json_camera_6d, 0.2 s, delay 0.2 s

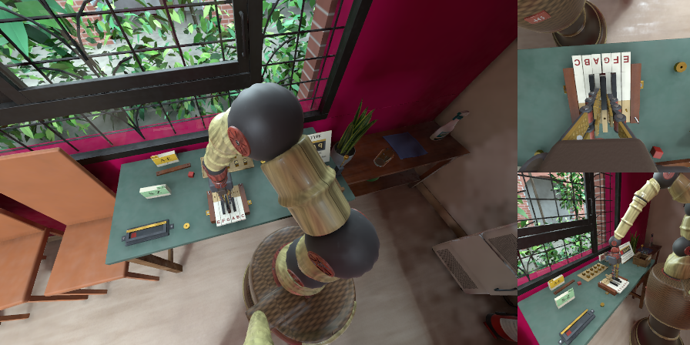R -154 125 880, 0 56 83, -97 20 -13, 12. Base. Camera 905, 0 -54 -84
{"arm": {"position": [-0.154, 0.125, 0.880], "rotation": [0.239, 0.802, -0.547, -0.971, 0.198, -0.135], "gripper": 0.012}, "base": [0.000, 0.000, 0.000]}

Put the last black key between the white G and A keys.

{"arm": {"position": [-0.154, 0.126, 0.882], "rotation": [0.265, 0.796, -0.544, -0.964, 0.220, -0.147], "gripper": 0.008}, "base": [0.000, 0.000, 0.000]}
